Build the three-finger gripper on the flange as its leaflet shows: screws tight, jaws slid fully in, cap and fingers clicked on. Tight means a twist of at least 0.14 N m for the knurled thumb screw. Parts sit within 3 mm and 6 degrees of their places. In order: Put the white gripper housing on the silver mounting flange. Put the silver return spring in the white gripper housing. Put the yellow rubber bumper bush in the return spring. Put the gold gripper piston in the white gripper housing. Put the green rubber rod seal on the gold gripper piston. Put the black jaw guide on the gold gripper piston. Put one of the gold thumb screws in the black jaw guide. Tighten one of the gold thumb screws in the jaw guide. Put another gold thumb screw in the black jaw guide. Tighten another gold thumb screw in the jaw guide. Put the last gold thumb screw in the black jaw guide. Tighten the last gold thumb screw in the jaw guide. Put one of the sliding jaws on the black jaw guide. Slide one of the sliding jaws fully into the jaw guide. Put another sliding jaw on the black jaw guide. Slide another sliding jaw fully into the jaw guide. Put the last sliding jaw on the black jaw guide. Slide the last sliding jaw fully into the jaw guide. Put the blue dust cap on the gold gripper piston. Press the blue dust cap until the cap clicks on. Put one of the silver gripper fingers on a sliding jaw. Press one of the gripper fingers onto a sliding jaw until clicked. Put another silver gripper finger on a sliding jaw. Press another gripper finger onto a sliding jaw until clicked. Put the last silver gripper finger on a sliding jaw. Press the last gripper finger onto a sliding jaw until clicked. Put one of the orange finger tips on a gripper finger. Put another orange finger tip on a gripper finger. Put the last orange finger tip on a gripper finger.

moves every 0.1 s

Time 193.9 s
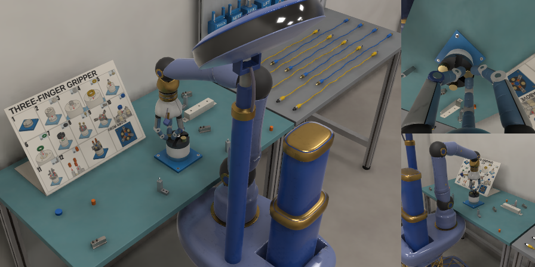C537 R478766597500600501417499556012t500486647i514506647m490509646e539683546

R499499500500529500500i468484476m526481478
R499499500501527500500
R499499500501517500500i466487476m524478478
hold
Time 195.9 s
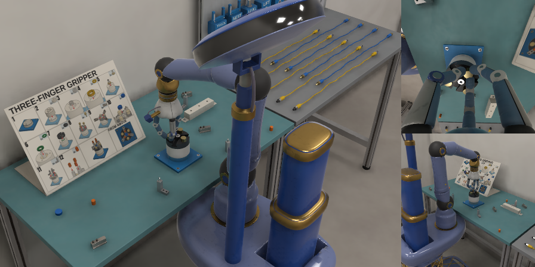C537 R478766597500600502464499593012t500486646i514504646m490510646e537683545

R499499500500464500500t501519489i469493481m518475482
R499499501500472500500t500507497i490498496m507492496
R500499501t500500499i503498501m503502500
Rt500500499i504498500m502503499
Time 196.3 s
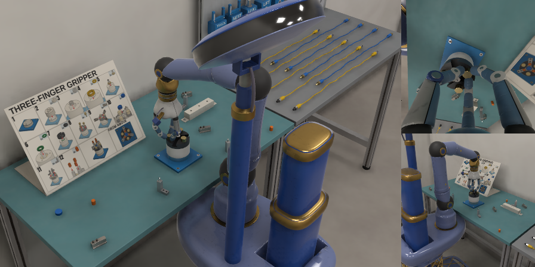C537 R477766597500600502436499577016t500483647i514506647m487509647e538683546

Rt500500499i504499500m502503499
Rt500499499i503500499m500502499
Rt500496500i505503500m496503500
Rt500495500i504504500m494501500
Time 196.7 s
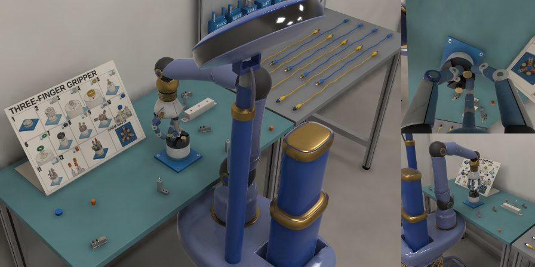C537 R478766597500600502437499577022t500480647i518506646m487512646e538683546

Ri502505500m494500500
hold
Rm498499500
hold
hold
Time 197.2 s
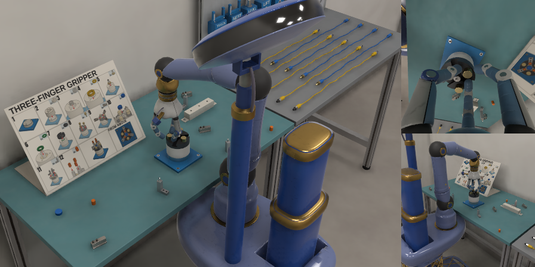C537 R478766597500600502437499577028t500478647i519510646m482511646e538683546

R500492500
R501485501t500497500i503502500m497501500
R505481506500501500500
R511483514500504500500t500498500i502502500
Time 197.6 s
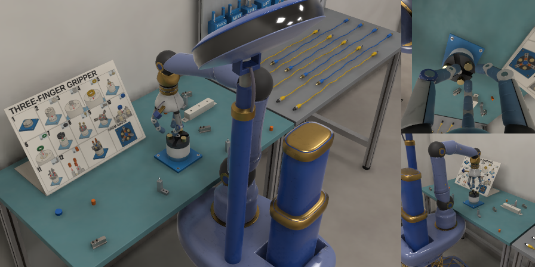C537 R479759599500600502438498578033t500475647i521512646m480512646e539683545

R519493527500507500500
R526504538500509500500
R530513543500511500500
R531519542500511499500
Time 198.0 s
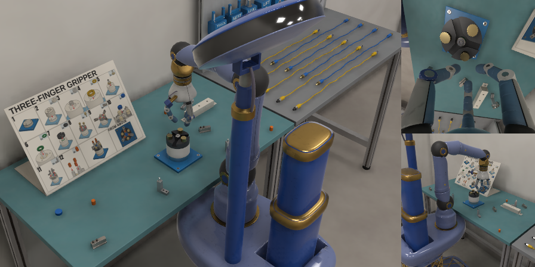C537 R490762615499600501450499586034t500475647i522513646m479512646e536683548

R531523541500510499500
R529525540501510500500
R528526538501510500500
R526526535501509499500
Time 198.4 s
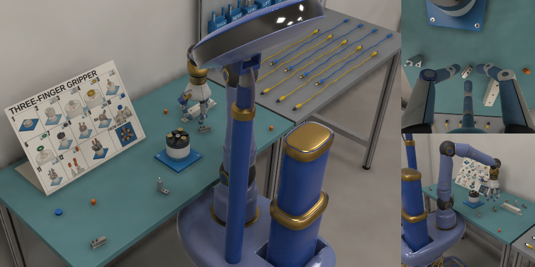C537 R503773632500600500463500593034t500475647i521513646m479512646e530683558

R519524526501506499500
R511519515501504500500
R505512507
R502506503
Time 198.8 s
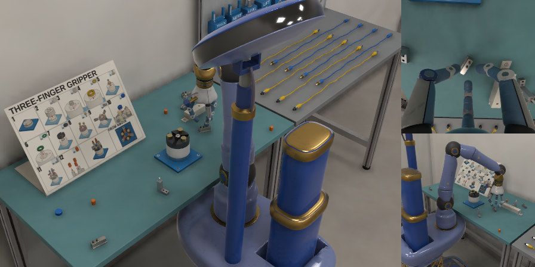C537 R507780638500600500468500595034t500475647i521513646m479512646e527684566

R500502500
hold
hold
R500506500
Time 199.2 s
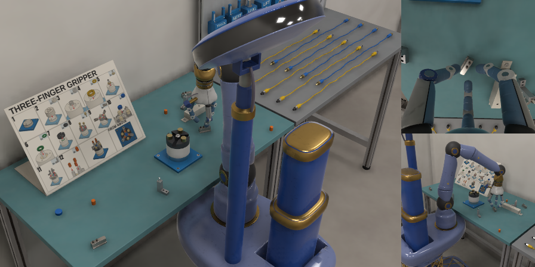C537 R507780638500600501468499595034t500475647i521513646m479512646e527684566

R500512500501500500500
R500514500
R500512499
R500510500
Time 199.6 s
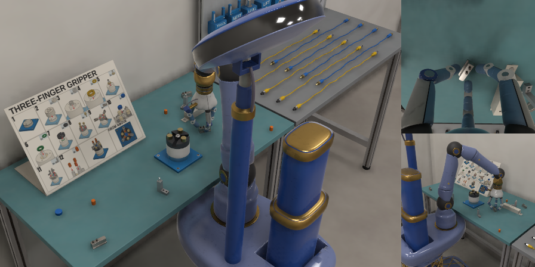C537 R507786638500600502468498595034t500475647i521513646m479512646e526684568

R500507500
R500504500
hold
hold
Rt500503500i498499500m501499500
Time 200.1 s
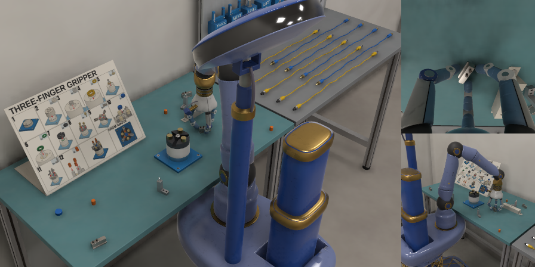C537 R507788638500600502468498595034t500475647i521513646m479512646e525685569

Rt500509500i493496500m506496500
Rt500512500i490494500m509494500
Rt500506500i491494500m510495500
Rt500503500i495497500m501499500
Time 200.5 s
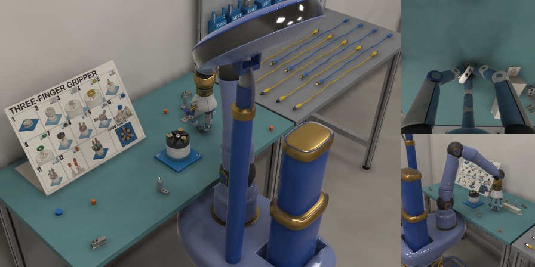C537 R507787638500600502468498595017t500483648i514509648m486509647e525685569

Rt500507497i494495497m505496497
Rt500518491i483489488m516489489
Rt500526485i473482478m526483480
Rt500527483i472481475m527482477
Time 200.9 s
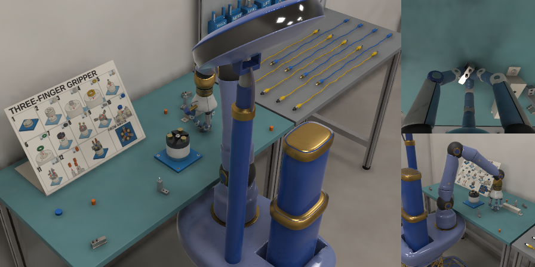C537 R507788638500600502468498595007t500485647i505508643m494507643e525685569

Rt500528482i479482481m522483481
Ri478482479m523483479
Rt500527483m523483480
hold
R500499500
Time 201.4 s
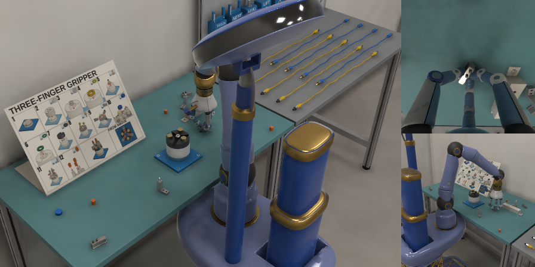C537 R507788638500600502468498595006t500486646i504508643m494508643e525685569

R500496500
R498491499500501500500
R492486495499506500500
R484481490499513500500
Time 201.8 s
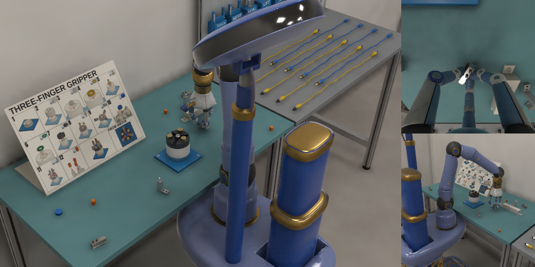C537 R504783636500600501474499597006t500486646i504508643m494508643e526684567

R473477482499524500500
R464474476498533500500
R457474471498538500500
R454476470498540500500
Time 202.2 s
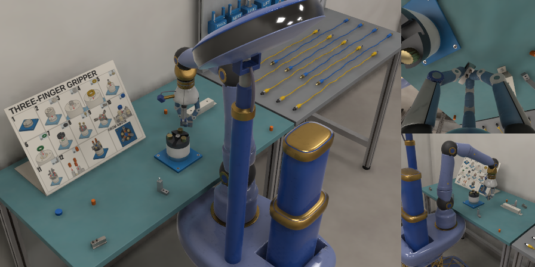C537 R488772625500600500523500597006t500486646i504508643m494508643e528683560

R455478470497540500500
R459483472497537500500
R469492479498528500500
R479499485498519500500
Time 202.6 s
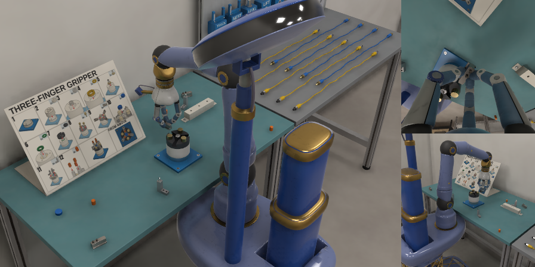C537 R473767615499600497566503575006t500486646i504508643m494508643e526683559

R493504489498510500500
R503505492
R505503495
hold
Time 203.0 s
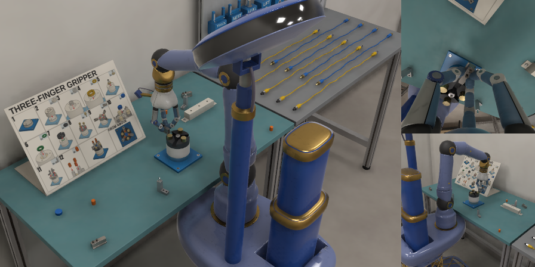C537 R473768611499600496570504571006t500486646i504508643m494508643e527683558

hold
hold
R501500499501499501500
R502500497502499502500
R503499496
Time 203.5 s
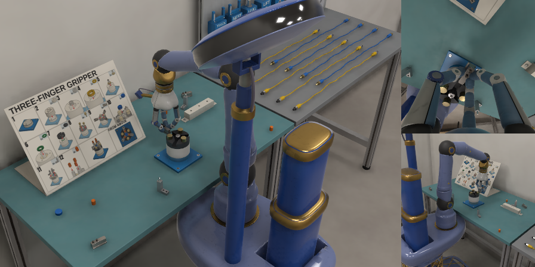C537 R473769611498600497569504572006t500486646i504508643m494508643e528683556

R503499497
R503500498
R503499498
hold
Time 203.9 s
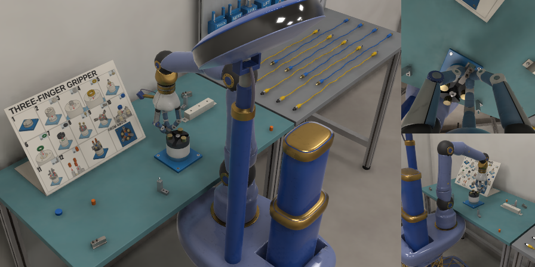C537 R475768610497600497569504572006t500486646i504508643m494508643e530683555

hold
hold
R503500497
R505500494t500521488i482486486m518486486
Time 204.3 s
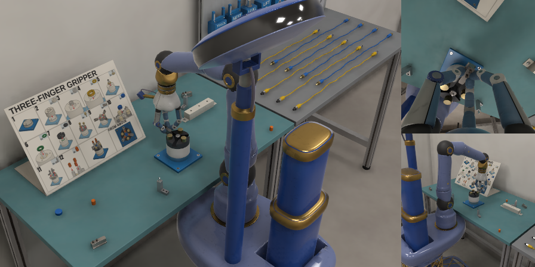C537 R475768609497600497569504572006t500486646i504508643m494508643e530683554

Rt500507497i494495496m507495496
Rt500499500i500501500m499500500
R501500499500500500500t500499500i501501500m498500500
Rt500499499m498501500
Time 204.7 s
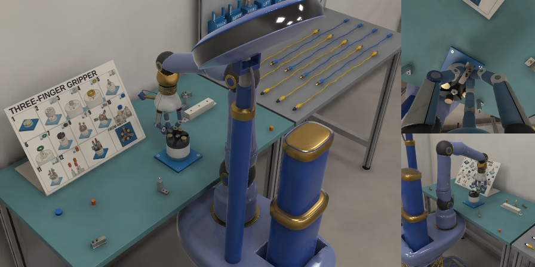C537 R476768608497600498569504572010t500483647i507509644m494509643e531683554

Rt500499499i501501499m497501500
Rt500496499i504502500m492503501
Rt500495500i507502501m487503503
Ri508501502m483505504
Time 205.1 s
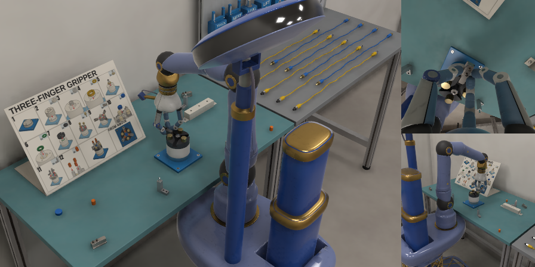C537 R476768608497600498569504572015t500480646i511511644m494509642e531683553

Ri507500502m481505505
R502500499m479506506
R501499500i503500501m478505506
R500499501m477505506
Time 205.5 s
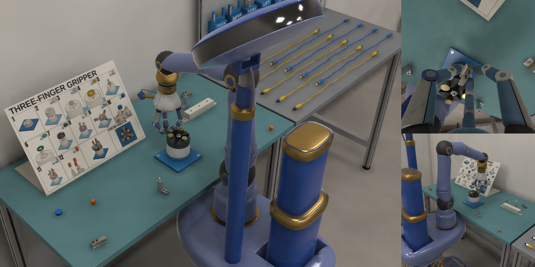C537 R475768609497600498569504573023t500478647i518511646m488510644e531683554

R497500505501501499500m477505506
R494501508502501499500m477505505
R491501510502501499500
R492501510502502498500
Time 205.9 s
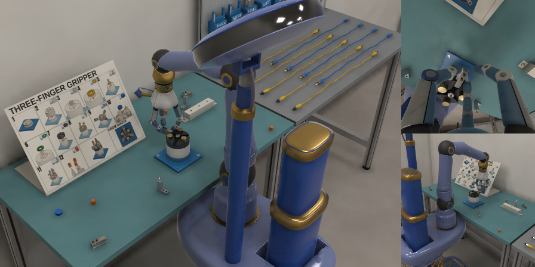C537 R472768612499600500569501572035t500478647i518511646m471514648e528683557

R499502512m493501501
R508502512m508498499
R511501505m515496498
R509500497m515496497
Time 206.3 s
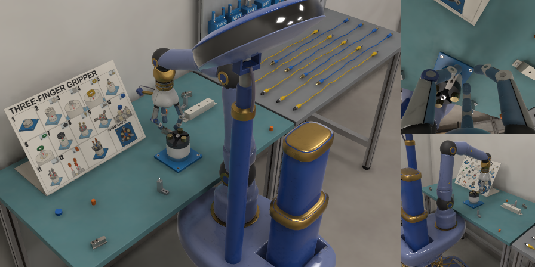C537 R474768616500600501571500571035t500478647i518511646m471514648e527683558

R508500493t500501500
R507500493m505499499
R505500494
R504500495
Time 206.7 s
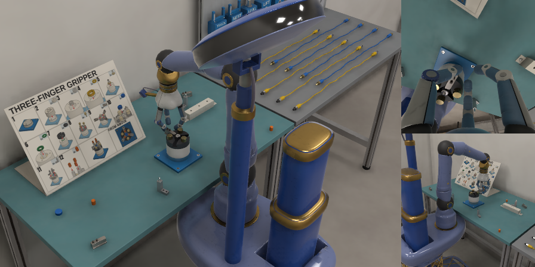C537 R477769613500600501571499571028t500478646i518511646m480511646e530683555

hold
hold
R500500500
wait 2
R499500502
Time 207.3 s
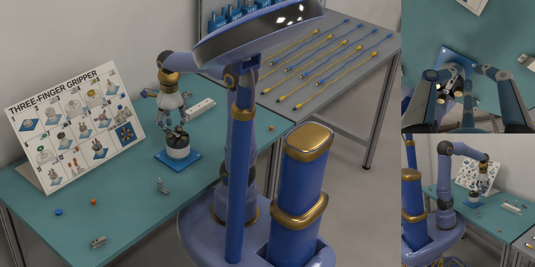C537 R478769613500600501570499571028t500478646i518511646m481511647e530683555

R497499503
R497498503
R498497502
hold
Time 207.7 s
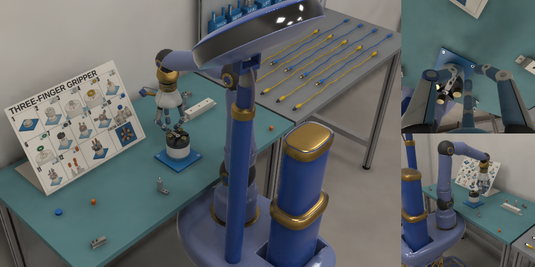C537 R477768614500600501570499571028t500478646i518511646m481511647e529683556

hold
hold
R500487500
R501475501500499500500t500497500i503502500m498501500
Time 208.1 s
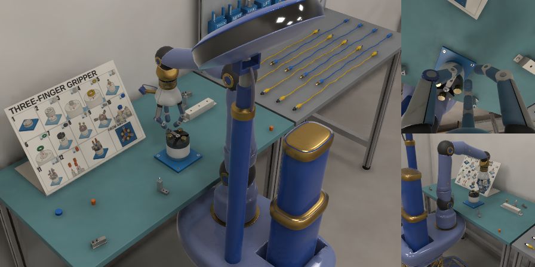C537 R477764614500600501570499571028t500478646i519511646m481511647e530683555

R502478510500495500500
R503487522500491500500t500497500m498501500
R505496538500484500500
R508501549500478500500
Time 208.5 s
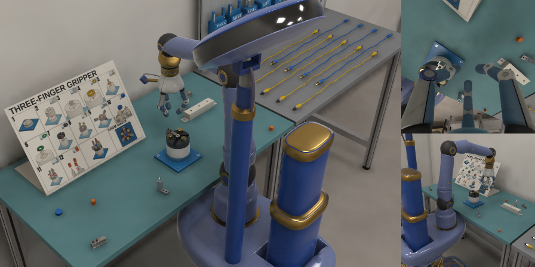C537 R479759626500600501556500583034t500475647i521512646m479512647e527683559

R509505556500475500500
R509507559501474500500
R509509559501475500500
R510511559501475500500e487516544
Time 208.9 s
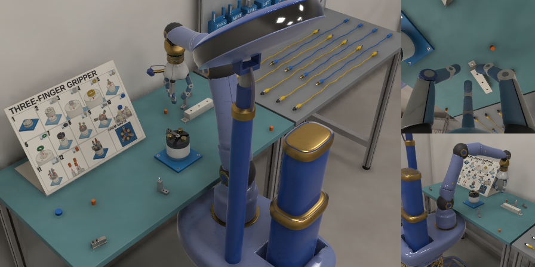C537 R482762648500600500526500597034t500475647i521512646m479512647e517688576

R510513558501474500500
R510514557501474500500
R509515557501474500500
R509517557502475501500
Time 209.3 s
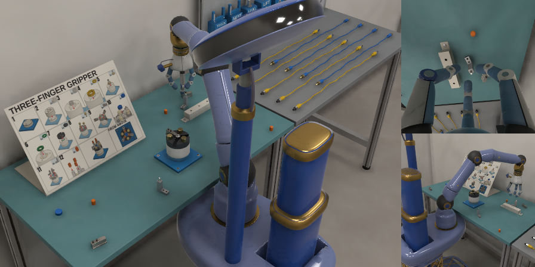C537 R486768676500600500482500598034t500475647i521512646m479512647e513698597

R508520554502477501500
R507522548501479500500
R505522536501484500500
R503520522501490500500
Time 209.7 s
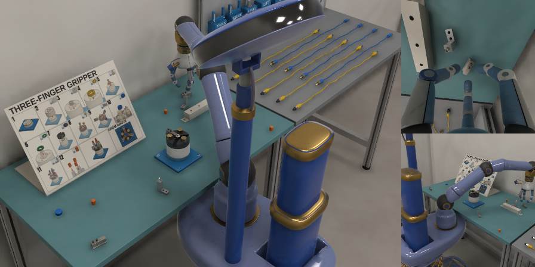C537 R489777694500600500456500590034t500475647i521512646m479512647e512715615

R501512509
R500506503
hold
hold
hold
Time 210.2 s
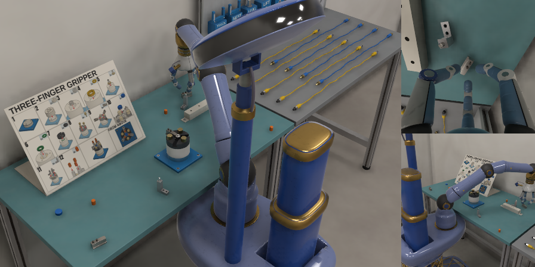C537 R489780696500600501455499589034t500475647i521512646m479512647e512717617

R499506500501499500500
R499513500
R499514500
R500511500
